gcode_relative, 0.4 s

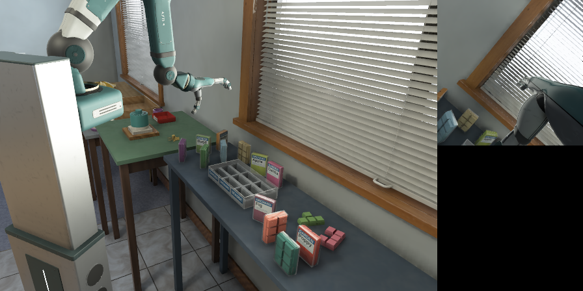R 476 -228 321, 42 -21 -88, 73 -49 47, 96, tips 15 -36 106, 21 129 107, 4 130 108. Base. Camera -582 -727 643, 84 37 -39, 41 -91 2

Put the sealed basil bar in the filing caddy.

G91 G1 X0.2 Y-0.3 Z-39.8
